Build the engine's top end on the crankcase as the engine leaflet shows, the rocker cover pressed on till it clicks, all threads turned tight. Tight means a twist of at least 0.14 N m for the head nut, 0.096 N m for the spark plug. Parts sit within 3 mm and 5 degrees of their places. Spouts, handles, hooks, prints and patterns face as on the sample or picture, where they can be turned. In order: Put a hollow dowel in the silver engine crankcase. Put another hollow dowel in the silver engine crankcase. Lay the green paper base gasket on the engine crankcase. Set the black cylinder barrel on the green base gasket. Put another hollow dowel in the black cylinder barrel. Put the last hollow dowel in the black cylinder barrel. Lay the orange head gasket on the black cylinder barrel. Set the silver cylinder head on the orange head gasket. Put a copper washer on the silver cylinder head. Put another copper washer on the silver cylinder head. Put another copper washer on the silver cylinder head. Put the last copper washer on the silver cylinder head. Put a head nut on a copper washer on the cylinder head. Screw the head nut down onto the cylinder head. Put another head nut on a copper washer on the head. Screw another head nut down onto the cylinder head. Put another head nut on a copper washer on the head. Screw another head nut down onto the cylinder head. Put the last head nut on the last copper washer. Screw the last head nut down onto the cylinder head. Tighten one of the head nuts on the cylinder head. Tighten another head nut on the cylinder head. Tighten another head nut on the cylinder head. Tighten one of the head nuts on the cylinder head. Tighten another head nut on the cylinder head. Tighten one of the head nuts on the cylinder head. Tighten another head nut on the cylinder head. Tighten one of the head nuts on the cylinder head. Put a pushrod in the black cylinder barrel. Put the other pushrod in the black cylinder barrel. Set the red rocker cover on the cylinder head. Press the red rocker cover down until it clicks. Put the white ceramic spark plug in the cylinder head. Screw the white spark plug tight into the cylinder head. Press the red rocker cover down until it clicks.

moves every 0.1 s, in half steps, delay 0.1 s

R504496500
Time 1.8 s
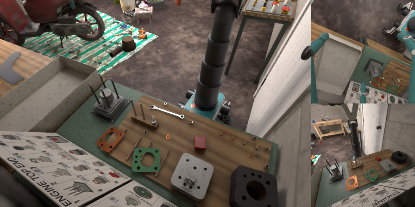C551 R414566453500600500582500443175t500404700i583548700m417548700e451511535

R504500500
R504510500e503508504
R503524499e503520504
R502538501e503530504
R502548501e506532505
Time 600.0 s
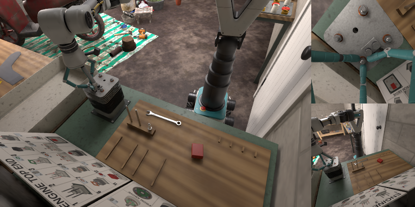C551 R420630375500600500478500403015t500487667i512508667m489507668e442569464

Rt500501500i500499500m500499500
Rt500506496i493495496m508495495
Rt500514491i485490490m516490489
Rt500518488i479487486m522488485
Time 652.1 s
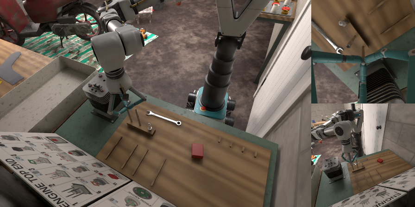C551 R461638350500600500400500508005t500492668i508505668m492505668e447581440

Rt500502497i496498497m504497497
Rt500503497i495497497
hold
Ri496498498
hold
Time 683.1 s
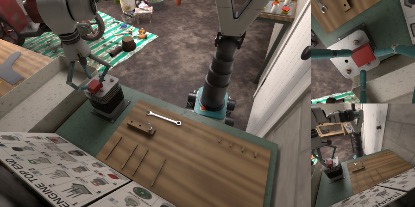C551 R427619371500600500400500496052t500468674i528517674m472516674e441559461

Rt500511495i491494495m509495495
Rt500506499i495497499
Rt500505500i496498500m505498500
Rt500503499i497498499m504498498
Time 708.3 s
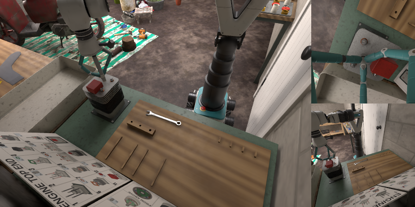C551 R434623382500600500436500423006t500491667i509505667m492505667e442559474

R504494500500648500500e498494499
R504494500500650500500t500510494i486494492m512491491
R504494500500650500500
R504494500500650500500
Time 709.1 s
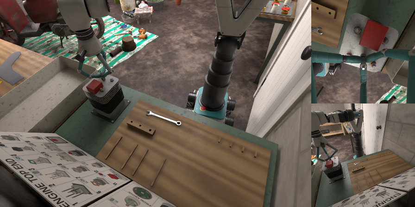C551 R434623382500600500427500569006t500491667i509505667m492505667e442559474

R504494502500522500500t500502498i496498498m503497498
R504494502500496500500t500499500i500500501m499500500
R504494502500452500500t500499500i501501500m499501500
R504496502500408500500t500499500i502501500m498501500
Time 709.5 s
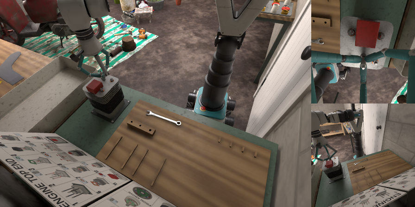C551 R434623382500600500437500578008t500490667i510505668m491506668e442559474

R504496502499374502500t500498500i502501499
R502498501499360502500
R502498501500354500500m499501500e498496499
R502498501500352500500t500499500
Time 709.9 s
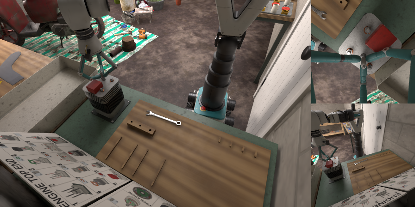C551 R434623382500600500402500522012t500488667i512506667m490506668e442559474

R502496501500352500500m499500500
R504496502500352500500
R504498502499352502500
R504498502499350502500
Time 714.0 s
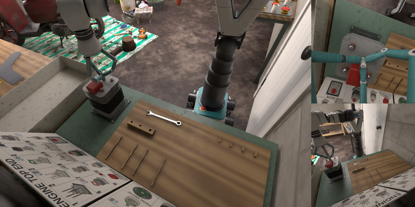C551 R434623382500600500569500427006t500491667i509505667m493505667e442560474

R505494503500648500500
R505494503500648500500
R506494501500648500500
R506494501500648500500
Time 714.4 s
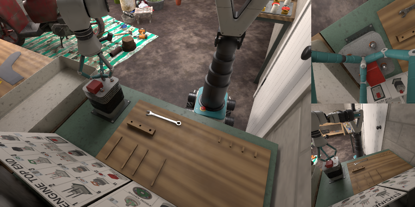C551 R434623382500600500493500400006t500491666i509505667m493505667e442559474

R506494501500648500500
R506494501500648500500
R504494500500648500500
R504494500500648500500
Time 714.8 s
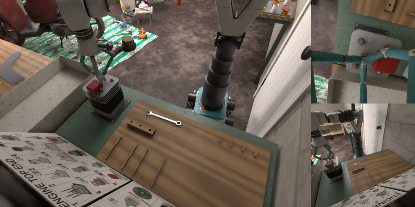C551 R434623383500600500422500438006t500491666i509505667m493505667e442559474

R504494500500650500500t500510495i487492491m512492492
R504494500500650500500e498494499
R504494500500648500500
R504494500500648500500
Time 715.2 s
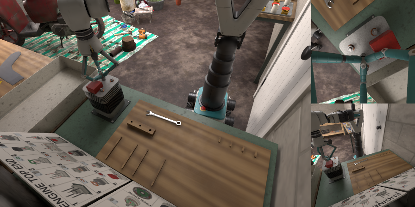C551 R434623383500600500401500516006t500491667i509505667m493505667e442559474

R504494500500640500500
R503494499500602500500
R503494499500558500500t500507495i490494493m509493494
Rt500502498i496498498m503498498
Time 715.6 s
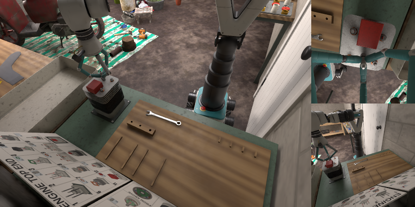C551 R434623382500600500435500576006t500491667i509505667m493505667e442559474

R502494501500498500500t500499500i501500500m500500501
R504494502500452500500t500499500i501501500m499501500
R504496502500406500500t500498500i502501500m499501500
R504498502500374500500t500498500i502501500m498501499
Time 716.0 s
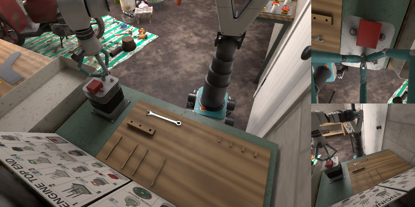C551 R434623382500600500429500571010t500490667i510506668m491506668e442559474

R502498501500360500500t500498500
R502498501499354502500
R502496501499352502500
R504496502499352502500m499500500
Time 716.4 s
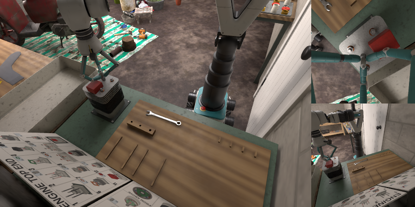C551 R434623382500600500400500501013t500487667i512507668m489507667e442559474

R504496502502352501500t500499500e498496499
R504498502502352501500
R502498501500350500500
R504498502500350500500
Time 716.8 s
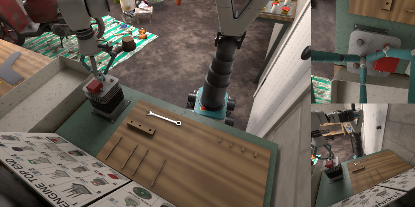C551 R434623382500600500432500427014t500486667i512507668m489507667e442559474

R504498502500352500500
R504496502500352500500
R502496501500352500500
R502496501499352502500
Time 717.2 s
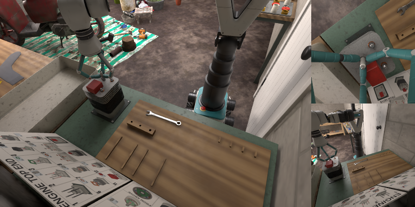C551 R434623382500600500508500400014t500486667i512507668m489507667e442559474

R502496501499352502500
R504496502499352502500e499496502
R504498502500352500500
R504498502500350500500
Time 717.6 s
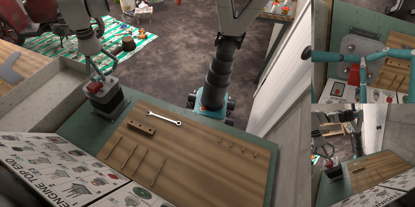C551 R434623382500600500579500438014t500486667i512507668m489507667e442560474

R504498502500350500500
R502496501499352502500
R502496501499352502500
R502496501499352502500
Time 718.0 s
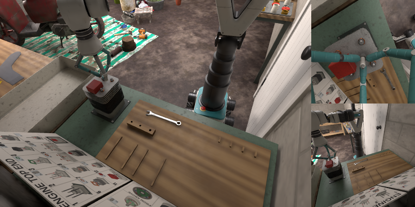C551 R434623382500600500599500517014t500486667i512507668m489507667e442559474

R504498502499352502500
R504498502500352500500e499498502
R504496502500358500500
R502496501500396500500
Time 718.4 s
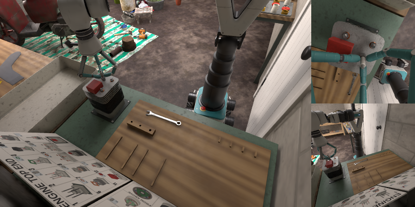C551 R434623383500600500555500584014t500486667i512507668m489507667e442560474

hold
hold
hold
hold
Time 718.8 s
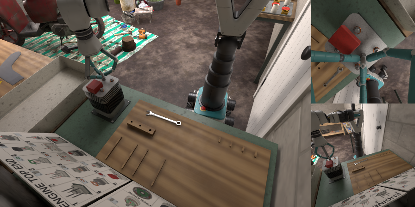C551 R434623382500600500522500597014t500486667i512507668m489507667e442559474

hold
R504496502499502502500t500505500i495497499m504498500
R504496502499510502500
R504496500500550500500t500505500i496497500m504498500
R504498500500592500500t500501499i499500499m501499499
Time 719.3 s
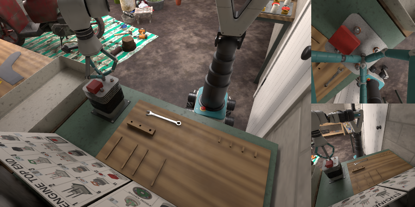C551 R434623382500600500525500597008t500490668i509505668m491505668e442559474

R504498502500626500500t500505496i494497496m505497496
R504498502500640500500t500509494i489495492m509494493
R504496502500646500500t500511493i486493491m512492492
R504496502500648500500e498494499
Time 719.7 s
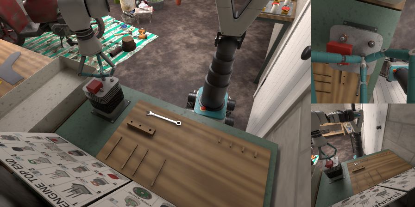C551 R434623382500600500580500560006t500491667i509504667m493505666e442560474

R504494502500650500500
R504494502500650500500
R504494502500648500500m511493493
R504494502500648500500
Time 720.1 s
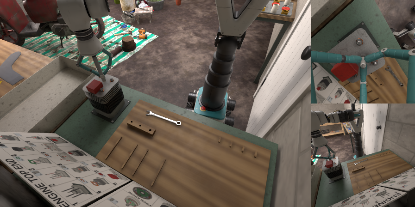C551 R434623382500600500598500481006t500491666i509504667m493505666e442559474

R504494502500648500500
R504494502500648500500
R505494503500648500500
R505494503500650500500
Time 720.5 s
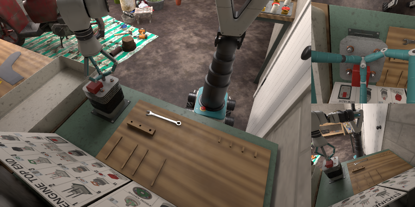C551 R434623382501600500553500415006t500491666i509505667m492505666e442559474

R505494503500650500500
R505494503500650500500e498494499
R505494503500648500500
R504494500500648500500
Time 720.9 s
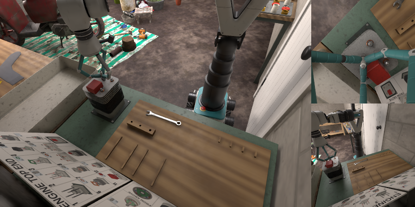C551 R434623382501600500472500404006t500491666i509505667m492505666e442559474

R504494500500648500500
R504494500500648500500
R504494500500648500500
R504494500500648500500
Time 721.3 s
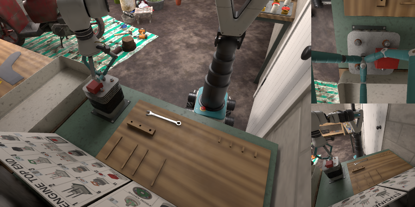C551 R434623382500600500411500455006t500491666i509505667m492505666e442559474

R504494500500650500500
R504494500500650500500
R504494500500648500500
R504494500500640500500e499498502
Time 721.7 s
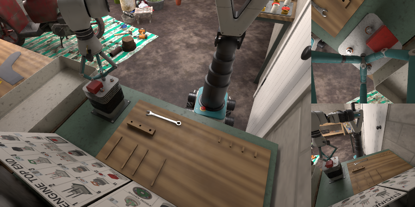C551 R434623382500600500407500536006t500491666i509505667m492505666e442559474

R504494500500602500500
R504494502500558500500t500507496i489495493m508494495
Rt500502499i496498498m503498499
R504494502500496500500t500499500i500500501m499500500
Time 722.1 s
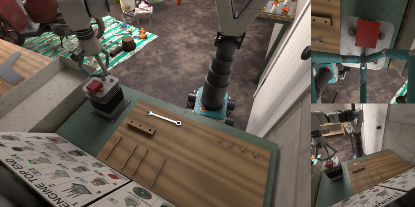C551 R434623382500600500438500579006t500491666i509505667m493505666e442559474

R504494502500452500500t500499500i501501500m499501500
R502496501502408501500t500498499i502501499m498501499
R502498501502374501500i501501499
R502498501500360500500
